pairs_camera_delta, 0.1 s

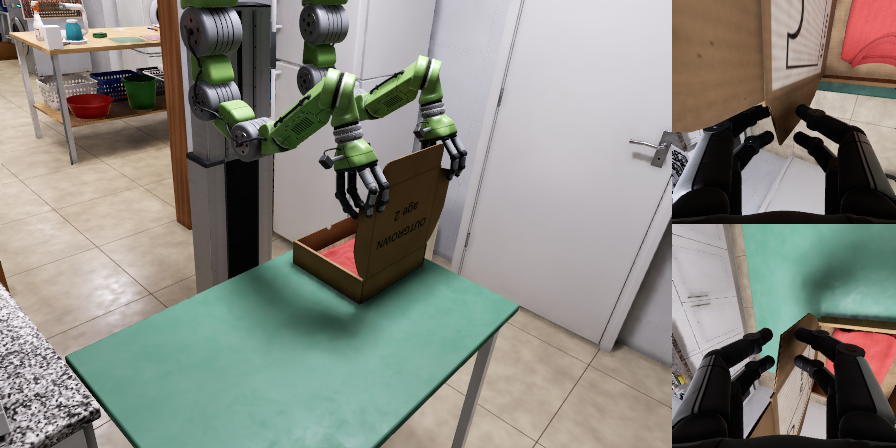R 65 -31 1061, 24 95 19, -69 3 72, 24, tips 19 -20 147, 18 20 146, -18 20 147, -18 -20 147. L 281 -128 1273, 25 95 20, -69 3 72, 24, tips 18 20 147, 18 -20 146, -18 -20 147, -18 20 146. Base. Camera 747, 7 -87 -48

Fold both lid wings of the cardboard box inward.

R: position x=+0 y=+5 z=+3 grip=+1 thumb thumb_x=+0 thumb_y=+0 thumb_z=+0 index index_x=+0 index_y=+0 index_z=+0 middle middle_x=+0 middle_y=+0 middle_z=+0 ring ring_x=+0 ring_y=+0 ring_z=+0 | L: position x=+0 y=+5 z=+2 rotation rx=-0.1 ry=+0.0 rz=+0.0 grip=-1 thumb thumb_x=+0 thumb_y=-1 thumb_z=+0 index index_x=+0 index_y=+0 index_z=+0 middle middle_x=+0 middle_y=+0 middle_z=+0 ring ring_x=+0 ring_y=+0 ring_z=+1
